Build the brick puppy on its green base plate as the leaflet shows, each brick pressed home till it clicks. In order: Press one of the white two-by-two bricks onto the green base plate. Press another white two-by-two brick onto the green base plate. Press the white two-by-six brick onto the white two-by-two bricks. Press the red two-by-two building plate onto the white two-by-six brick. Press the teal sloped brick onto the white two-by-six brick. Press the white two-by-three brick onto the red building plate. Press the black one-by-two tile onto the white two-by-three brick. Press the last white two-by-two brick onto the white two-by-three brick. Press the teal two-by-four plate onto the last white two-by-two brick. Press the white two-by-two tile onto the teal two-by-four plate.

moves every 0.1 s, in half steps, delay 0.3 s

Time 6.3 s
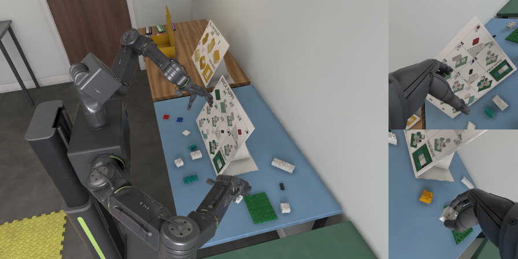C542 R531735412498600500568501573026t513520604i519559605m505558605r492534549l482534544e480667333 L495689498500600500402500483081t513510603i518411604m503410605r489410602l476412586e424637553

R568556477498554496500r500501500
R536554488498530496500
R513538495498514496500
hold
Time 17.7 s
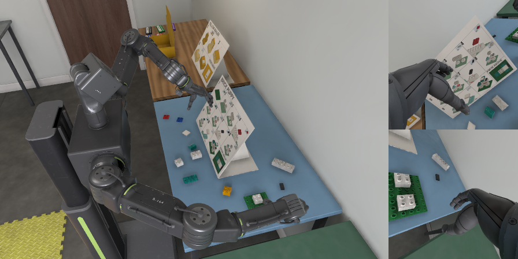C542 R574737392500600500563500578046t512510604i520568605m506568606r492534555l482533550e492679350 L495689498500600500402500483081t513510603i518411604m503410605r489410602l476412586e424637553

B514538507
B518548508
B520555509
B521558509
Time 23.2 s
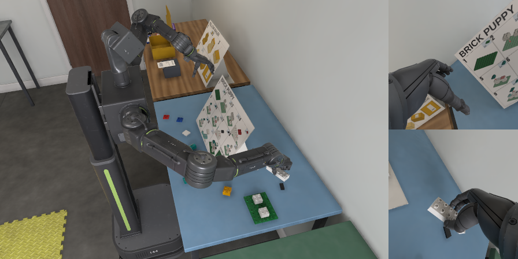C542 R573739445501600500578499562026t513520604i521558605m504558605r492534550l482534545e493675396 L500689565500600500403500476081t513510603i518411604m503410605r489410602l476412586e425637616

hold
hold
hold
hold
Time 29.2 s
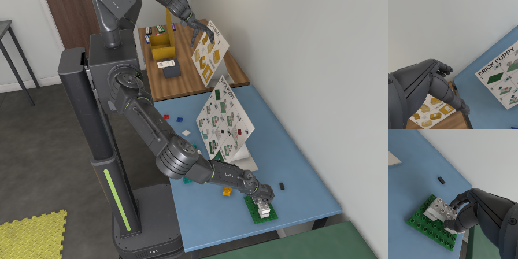C542 R552743412500600500598500521026t513520604i520558605m507558605r491536547l482535543e478648385 L500648565500600500403500476081t513510603i518411604m503410605r489410602l476412586e425596616

R498506501
R498508501
R496510502
R496514502t505532487m497484493
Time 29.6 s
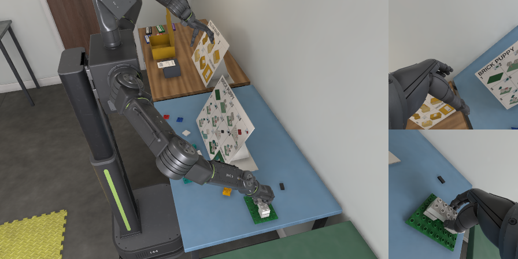C542 R552743412501600500598499521026t513520604i520558605m507558605r491536547l482535543e479649386 L500648565500600500403500476081t513510603i518411604m503410605r489410602l476412586e425596616

R496520502
R498524501
R498526501
R497526499t504532487i498484495
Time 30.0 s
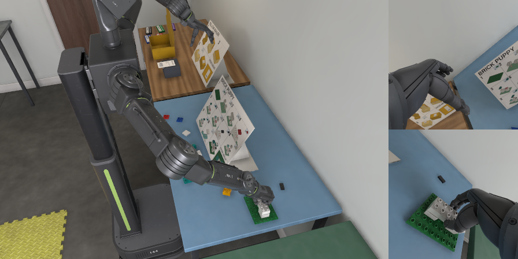C542 R552744412501600500598499521026t513520604i520558605m507558605r491536547l482535543e479650386 L500648566500600500403500476081t513510603i518411604m503410605r489410602l476412586e425596616

hold
hold
hold
R497510499t503525492i499488497m500488496
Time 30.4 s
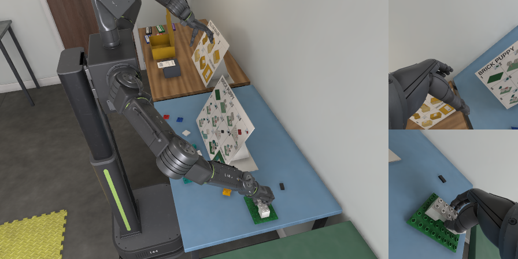C542 R552745412501600500598499521026t512519604i520557605m505557605r491536547l482535543e479651387 L499648566500600500403500476081t513510603i518411604m503410605r489410602l476412586e425596616

R497502499t501509498i500496499m500496499
R497498499t500499500i500501500m500501500
R497496499t500499500
Rt500499500i500502500m500502500
R497492499t500499500i500502500m500502500
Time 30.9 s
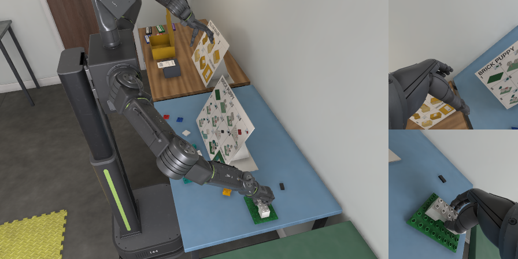C542 R552745412501600500598499521027t511518604i520558605m505558605r491536547l482535543e479651386 L500648566500600500403500476081t513510603i518411604m503410605r489410602l476412586e425596616

R496486500t500495500i500506500m500506500r500499501l500500501
R496476502t501491500i500510500m500509500e500480496
R498466501t501493500i500507500m500507500r500498505l500499503
R498458501501500502500t501497500i500504500r500499504l501497504
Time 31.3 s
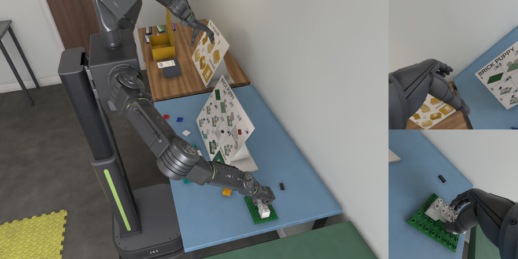C542 R552745412501600500598499521032t511516604i520560605m505560605r491536547l482535543e479650386 L500648565500600500403500476081t513510603i518411604m503410605r489410602l476412586e425596616

R498460501l501499505
R496466502r500500502
R496478502
Rr500500502l500500502
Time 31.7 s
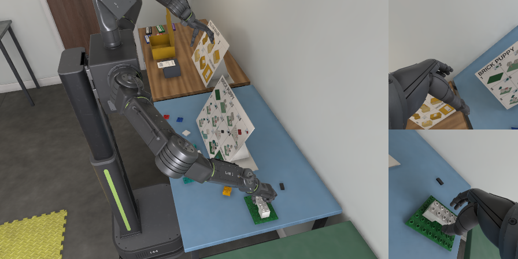C542 R552740412500600500598500521047t512509604i520568605m505568605r491534551l482533546e478647385 L500648565500600500403500476081t513510603i518411604m503410605r489410602l476412586e425596616

R498494501
Rr500500502
hold
hold
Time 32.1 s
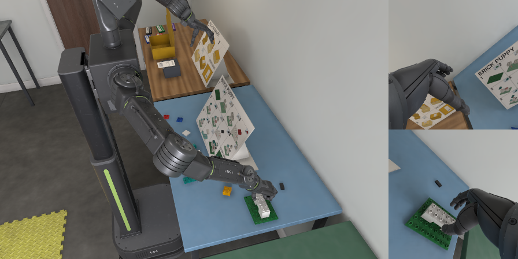C542 R552736412500600501598500521046t512509604i520568605m505568605r491534553l482533549e477644384 L500648565500600500403500476081t513510603i518411604m503410605r489410602l476412586e425596616

Ri500501500
Rt500496501i498507501m500490496
Rt500488501i496513501m499476484r500500501
Rt500483500i495515500m500471468
Rt501484498i495514497m501479466
hold
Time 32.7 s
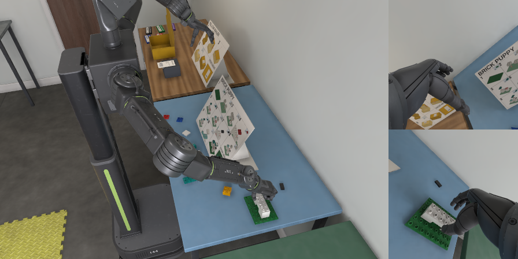C542 R552736412500600501598500521048t512507605i519572606m505563603r491534555l482533550e477644384 L500648565500600500403500476081t513510603i518411604m503410605r489410602l476412586e425596616

Rt500496499
Ri499503499m500499495
Rm500500496
hold
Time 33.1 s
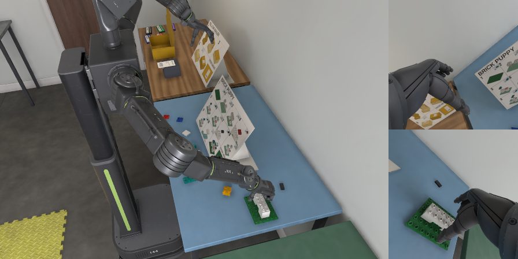C542 R552736412500600501598500521059t513490603i513586605m505537567r491534556l482533550e477644384 L500648565500600500403500476081t513510603i518411604m503410605r489410602l476412586e425596616

B496502505
B484506518
B469510535
B459513547
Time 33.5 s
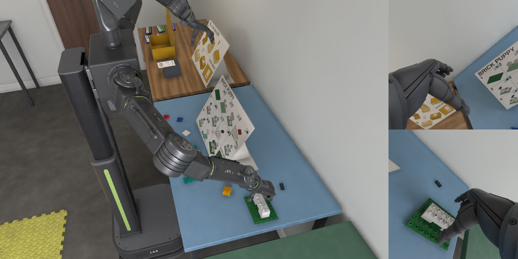C542 R552736412500600501598500521061t512490603i513589604m505537563r491534556l482533550e477644384 L500648565500600500403500476081t513510603i518411604m503410605r489410602l476412586e425596616

B457514549
B463512541
B477508525
hold
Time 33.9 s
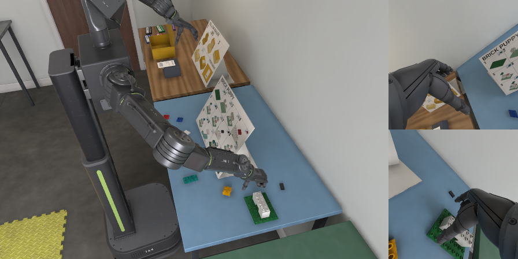C542 R546736430500600501595500532061t512490603i513589604m505537563r491534556l482533550e474643391 L477648576500600500406500465081t513510603i518411604m503410605r489410602l476412586e401596618

hold
hold
hold
hold
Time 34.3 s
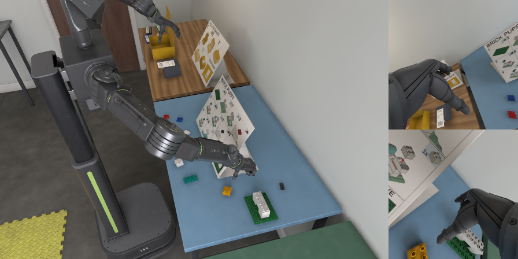C542 R540736439500600500593500537061t512490603i513589604m505537563r491534556l482533550e472644399 L462648581500600500409500460081t513510603i518411604m503410605r489410602l476412586e381596618

hold
hold
hold
hold
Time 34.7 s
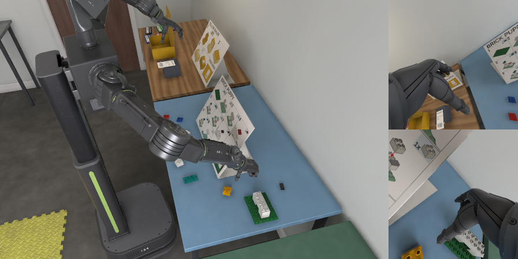C542 R541736439500600501593500537061t512490603i513589604m505537563r491534556l482533550e472644398 L463648581500600500409500460081t513510603i518411604m503410605r489410602l476412586e381596618

hold
hold
hold
hold
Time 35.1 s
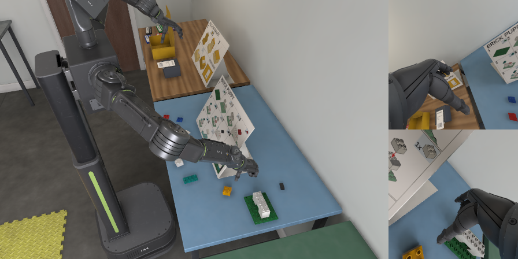C542 R541736439499600501593500537061t512490603i513589604m505537563r491534556l482533550e472644398 L464648581500600500409500460081t513510603i518411604m503410605r489410602l476412586e381596618

R498470501t500502501i500498501
R496438500t500507501i500493501
R483394500t500510498i500489496
R466366501500496500500t500512494i500489493
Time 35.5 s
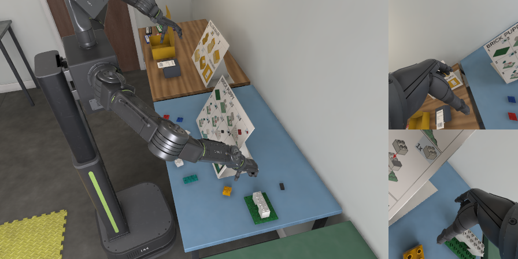C542 R541736439500600501593500537061t512490603i513589604m505537563r491534556l482533550e472644398 L463648581500600500409500460081t513510603i518411604m503410605r489410602l476412586e381596618

R437356508500488500500i500488487
R405366517500478500500i500490490
R375398533501466502500i500496494
R356436550501458502500t499496491i500497498
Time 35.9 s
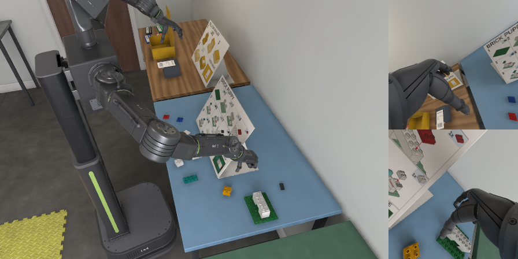C542 R538720439500600500593500538041t513503602i513576600m505537563r491534556l482533550e467638393 L463648581500600500408500460081t513510603i518411604m503410605r489410602l476412586e381596618

R351472573501452502500t499500488
R353496594501452502500t500504493i500499500
R365512615501454502500t500502500i501496499m500500499r500500499
R378518631501456502500t500499499i500499500m500500499r501500500
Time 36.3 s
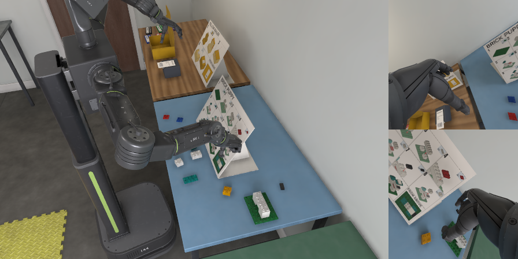C542 R520705444500600500585500553034t513506598i513568592m505537563r491534556l482533550e452634383 L463648581500600500409500460081t513510603i518411604m503410605r489410602l476412586e381596618

R393520645501460502500t500502497m500499500
R405520655503464501500m500500501
R416520659503468501500t500503497i500501500e630528587
R423522663503470501500t500501500i500498500m500501500r499500500
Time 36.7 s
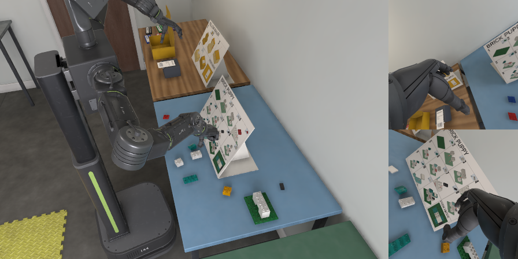C542 R500706462500600500569500572031t513508595i513565591m505537562r492534555l482533550e450634383 L463648581500600500409500460081t513510603i518411604m503410605r489410602l476412586e381596618

R431522664502472499500t500501499i500501500
R432524663502472499500
R433526665502474499500
R433530665502476499500e587558676
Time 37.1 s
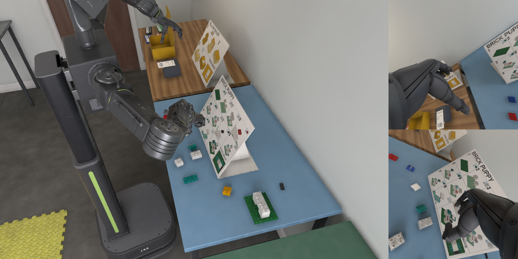C542 R487710487500600500555500583028t513511591i513565591m505537563r492534555l482533550e469639395 L463648581500600500409500460081t513510603i518411604m503410605r489410602l476412586e381596618

R431536664502476499500e567556682
R427540661503476501500e544556683
R426546657503476501500e521558679
R422550654502478499500e501562672
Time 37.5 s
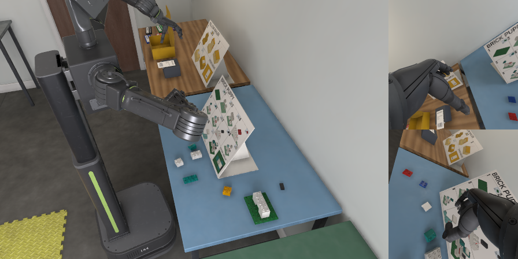C542 R477715513500600500543500590028t513512590i513567591m505537562r491534555l482533550e487647419 L463648581500600500409500460081t513510603i518411604m503410605r489410602l476412586e381596618

R420558649502478499500e483560666
R418564643502478499500e467560658
R417574637502478499500e452560647
R421582629502480499500e438560635
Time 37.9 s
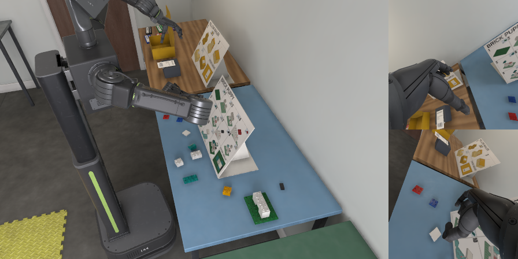C542 R466722538499600500531501595028t513512590i513567591m505537562r491534555l482533550e493656448 L463648582500600500409500460081t513510603i518411604m503410605r489410602l476412586e381596618

R430590608502482499500e431560612
R444590585502484499500e432556588
R462582554e445548555
R479566528e459538532
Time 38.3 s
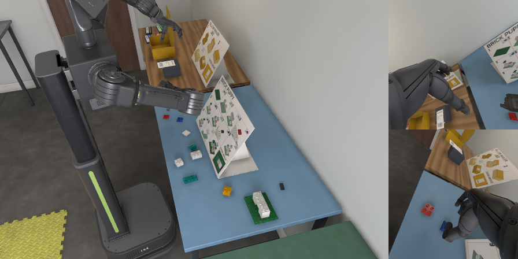C542 R453734560499600499520501598028t513512590i513567591m505537562r491534555l482533550e487665473 L463648582500600500409500460081t513510603i518411604m503410605r489410602l476412586e381596618

R491544510
hold
hold
hold
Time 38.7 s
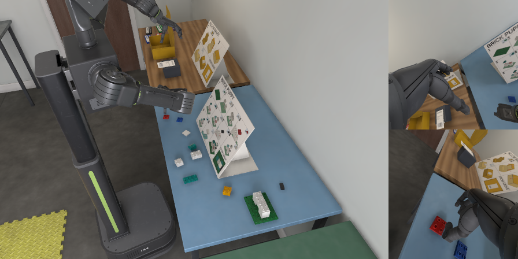C542 R447747569500600499514501599028t513512590i513567591m505537562r491534555l482533550e477673485 L463648582500600500409500460081t513510603i518411604m503410605r489410602l476412586e381596618

hold
hold
hold
hold
R502500495
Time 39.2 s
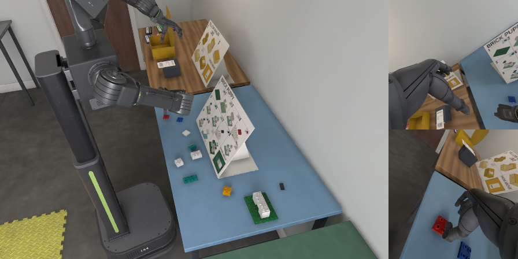C542 R447749570500600500514500599028t513512590i513567591m505537562r491534555l482533550e476674485 L463648582500600500409500460081t513510603i518411604m503410605r489410602l476412586e381596618

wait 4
R495504493502498499500
R491510489
R491520489
R494526491
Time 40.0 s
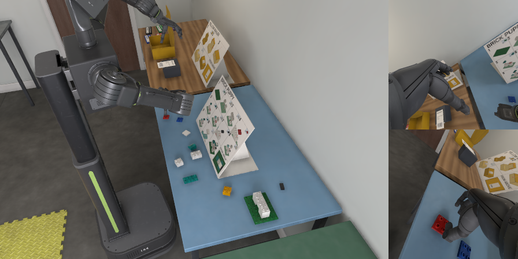C542 R447749569500600500514500599028t513512590i513567591m505537562r491534555l482533550e476674485 L463648582500600500409500460081t513510603i518411604m503410605r489410602l476412586e381596618

R496530495
R498530496
R499524498
R499520498t500502500i500497500
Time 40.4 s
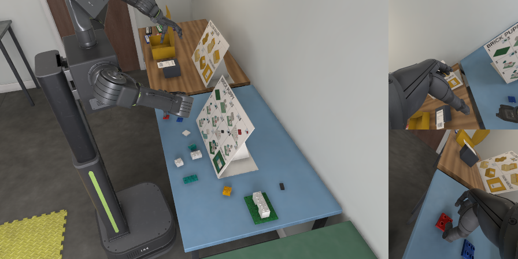C542 R446752568500600501513499599028t513512590i513567591m505537562r491534555l482533550e475676484 L463648582500600500409500460081t513510603i518411604m503410605r489410602l476412586e381596618

R499520498500500500500t501504500i501495500
Rt501503501
Rt501503501i500495500
Ri500495500
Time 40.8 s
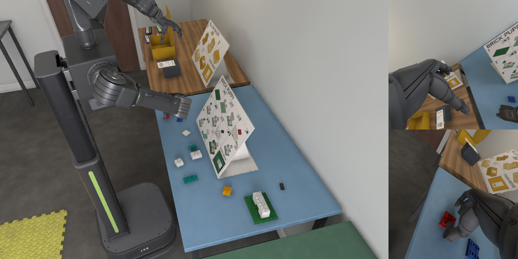C542 R446754568500600500513500599026t512513590i513566591m505537562r491534555l482533550e474678484 L463648581500600500408500460081t513510603i518411604m503410605r489410602l476412586e381596618

Rt501503501i500495500
Ri501495500
Rt501503501i501495500
Ri501495500
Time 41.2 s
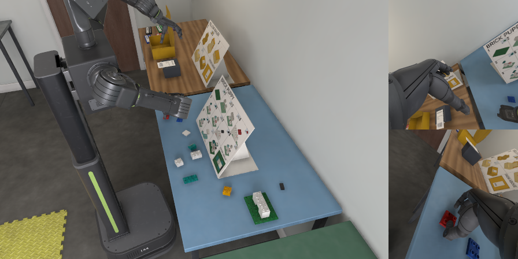C542 R446754567499600500513500599021t513515589i514560591m505537562r491534555l482533550e474677484 L463648581500600500408500460081t513510603i518411604m503410605r489410602l476412586e381596618

Rt501503502i500495500
Rt501503502i500495500
Ri500495500
Rt501502503i501495500
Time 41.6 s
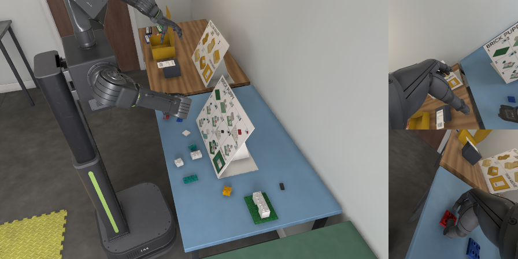C542 R446755567499600500513501599015t513519588i515554592m505537562r491534555l482533550e474678484 L463648581500600500409500460081t513510603i518411604m503410605r489410602l476412586e381596618

Rt501502504i501495500
Rt500498503i500495500
Rt500498502i500497500
Rt500500501i500499498m500500499r500500499l501500499
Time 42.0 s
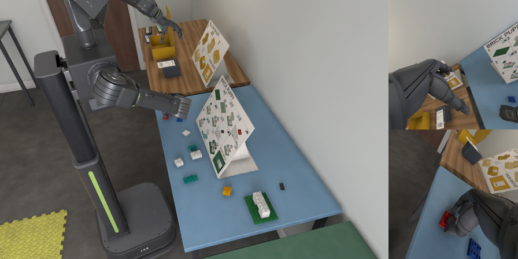C542 R446755568499600500513500599008t514523588i515548592m505537562r491534555l482533550e473678484 L463648581500600500409500460081t513510603i518411604m503410605r489410602l476412586e381596618

Rt501503500i501498497m500500497r500500497l501500498
Rt501504501
Rm500500497l500500498
Ri500499500m500500497r500500498l500500498
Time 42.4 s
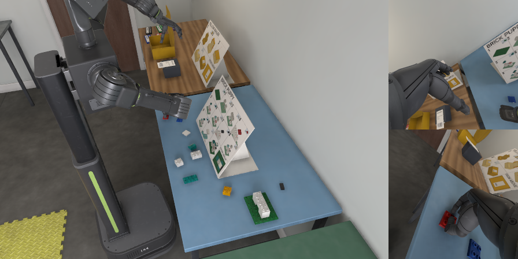C542 R446755568500600500513500599005t514523588i516544592m505537562r491534555l482533550e473678484 L463648581500600500409500460081t513510603i518411604m503410605r489410602l476412586e381596618

Rr500500498
R501506502m500500497r500500498l501501498
R500490500r500500498
R502466499502502499500m500500498r500500498l500501498
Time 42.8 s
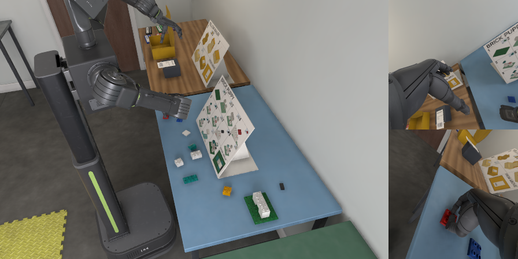C542 R446755568500600500513500599000t514527588i517543589m505537558r491534552l482533547e473678484 L463648581500600500409500460081t513510603i518411604m503410605r489410602l476412586e381596618

R506426493500504500500t500502501i500497500m500500498r500501498e535462490
R511388480500508500500t500503500i500497500r500501498l500500498e551442482
R522368463500512500500l500501499e563430468
R526380457500512500500t500504501i499502502m500499508r500499507l500498506e556436462
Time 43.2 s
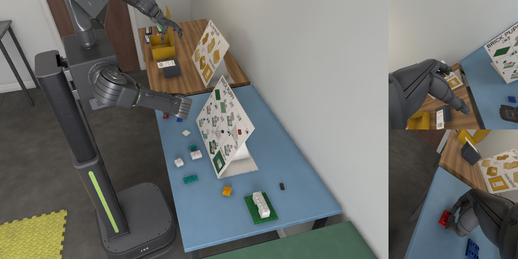C542 R446753568500600500514500599000t514527589i517542589m505537555r492534550l482534545e474678484 L463648582500600500409500460081t513510603i518411604m503410605r489410602l476412586e381596618

R519420466t500505501r500499507
R510460481498504501500i500502501
Rt500505500
Rt500501499i500498499
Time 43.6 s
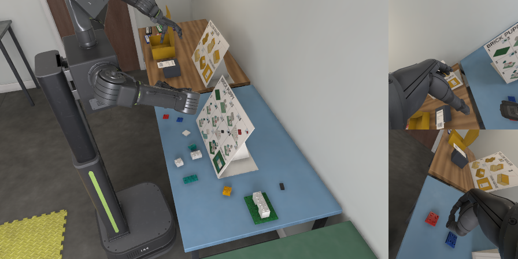C542 R449734563500600501519499598000t514530590i516541591m505536558r492534552l482533547e482669480 L463648581500600500408500460081t513510603i518411604m503410605r489410602l476412586e381596618

Rt501502498i501496498m500500499r500500499l501501499
Rm500500498r500500498l501501498
R497506499500498500500t501502499i501498499
R491528504500492500500t500495501i499506500r500500499
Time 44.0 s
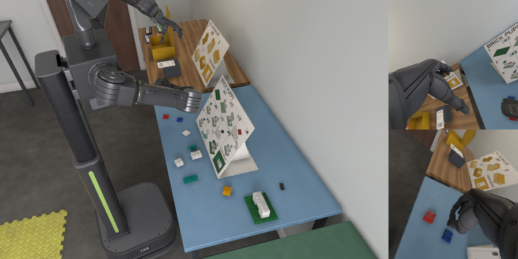C542 R450731562500600500520500598000t514533591i516543592m505536562r492534555l482532550e485666478 L463648582500600500409500460081t513510603i518411604m503410605r489410602l476412586e381596618

R481554508500486500500t499487502i497518501m500500501r500500501l500500501
R477578512502482499500t498481501i497522501m500500502r500500502
R475586512502480499500t499484500i497519500
R480580508502484499500t499490500e469534519
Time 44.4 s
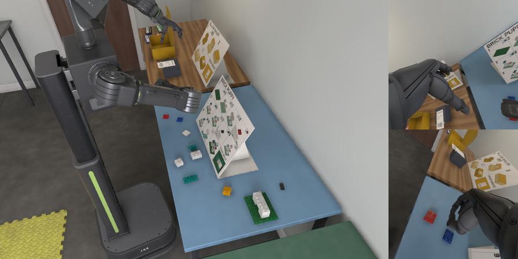C542 R449733563500600500518501598000t515531591i517545591m505536560r492534554l482533548e484666478 L463648581500600500409500460081t513510603i518411604m503410605r489410602l476412586e381596618

R485560506t500496499
R492536501
hold
hold
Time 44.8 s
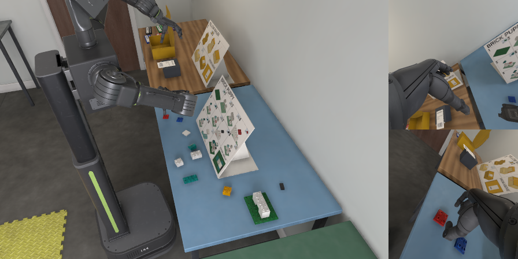C542 R446746565500600500509500600026t513513591i513566592m505536562r492534555l482533549e479672481 L463648582500600500409500460081t513510603i518411604m503410605r489410602l476412586e381596618

hold
hold
R500492511
R500488522
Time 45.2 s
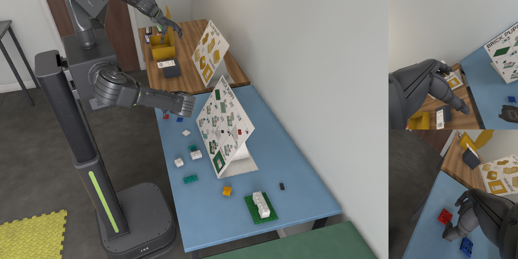C542 R445750565500600500508500600027t513512591i513567591m505536562r492534555l482533549e478674482 L463648582500600500409500460081t513510603i518411604m503410605r489410602l476412586e381596618

R499494524
R498504516
hold
R499504503
hold
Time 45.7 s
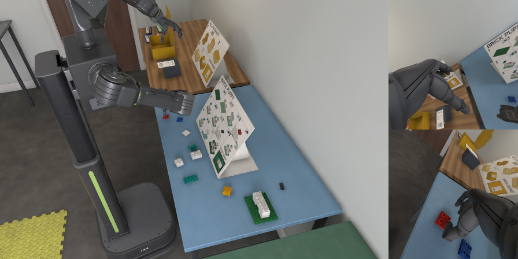C542 R445749568500600500508500600027t513512591i513567591m505536562r492534555l482533549e477674484 L463648582500600500409500460081t513510603i518411604m503410605r489410602l476412586e381596618

hold
hold
R499504481
R498512468
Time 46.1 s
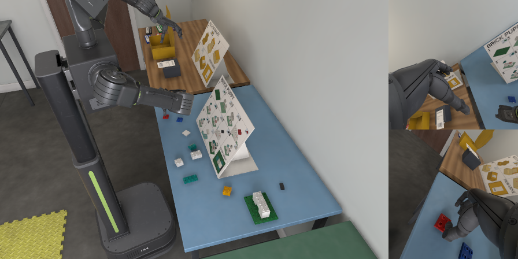C542 R445750569500600500508500600027t513512591i513567591m505536562r492534555l482533549e476674485 L463648582500600500409500460081t513510603i518411604m503410605r489410602l476412586e381596618

R498520468
R497524477
R497526488
R500526494
